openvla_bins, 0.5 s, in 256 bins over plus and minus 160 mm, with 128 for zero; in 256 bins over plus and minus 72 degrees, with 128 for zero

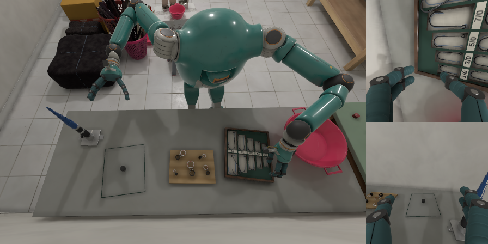R -317 -108 702, 4 95 -30, -99 0 -12, 126, tips 0 -75 146, 12 74 147, -12 74 147. L 401 204 737, -3 74 67, 11 -66 74, 50, tips 0 34 146, 12 -33 146, -12 -33 147. Base. Camera 1567, -1 -44 -90

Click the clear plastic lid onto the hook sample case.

128 128 128 128 128 128 255 128 128 128 128 128 128 128 128 128 50 132 125 128 128 128 101 128 128 128 128 128 128 128 128 128 128 128 128
